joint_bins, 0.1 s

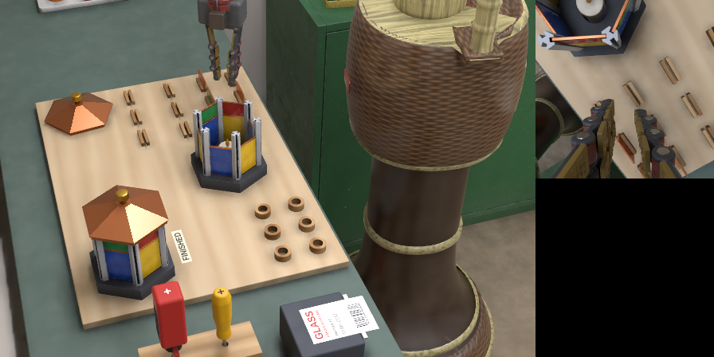R joints -9 9 38 105 1 28 -63, 484 76 1065, 0 1 -100, 94 -33 0, 22. Torso joints 415. Base. Camera 564 1667 2111, -8 -76 -65, -99 11 0

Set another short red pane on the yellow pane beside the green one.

136 129 132 130 128 121 106 42 128 128 128 128
